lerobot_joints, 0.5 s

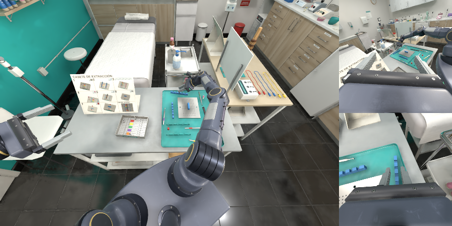R joints 53 77 42 27 -8 69 83, 624 -504 63, 50 55 -67, 74 -67 0, 28. L joints 11 8 -13 110 63 85 40, 413 174 436, 25 -96 -16, -94 -20 -27, 110. Torso joints 584. Base. Head -32 55. Camera 34 -39 787, 49 -30 -82, -52 -85 0
{"right_j1.pos": 53.2, "right_j2.pos": 77.3, "right_j3.pos": 42.3, "right_j4.pos": 27.4, "right_j5.pos": -7.8, "right_j6.pos": 69.3, "right_j7.pos": 83.0, "right_grip.pos": 26, "left_j1.pos": 11.4, "left_j2.pos": 7.7, "left_j3.pos": -13.2, "left_j4.pos": 109.7, "left_j5.pos": 62.8, "left_j6.pos": 84.6, "left_j7.pos": 40.3, "left_grip.pos": 100, "t1.pos": 584.4, "forward.pos": 0.0, "left.pos": 0.0, "turn_left.pos": 0.0, "pan.pos": -31.6, "tilt.pos": 55.2}

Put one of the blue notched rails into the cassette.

{"right_j1.pos": 51.4, "right_j2.pos": 83.0, "right_j3.pos": 41.7, "right_j4.pos": 19.9, "right_j5.pos": -7.6, "right_j6.pos": 71.0, "right_j7.pos": 80.1, "right_grip.pos": 26, "left_j1.pos": 11.5, "left_j2.pos": 7.7, "left_j3.pos": -13.2, "left_j4.pos": 109.7, "left_j5.pos": 62.8, "left_j6.pos": 84.6, "left_j7.pos": 40.3, "left_grip.pos": 100, "t1.pos": 584.4, "forward.pos": 0.0, "left.pos": -0.1, "turn_left.pos": 0.0, "pan.pos": -31.6, "tilt.pos": 55.2}
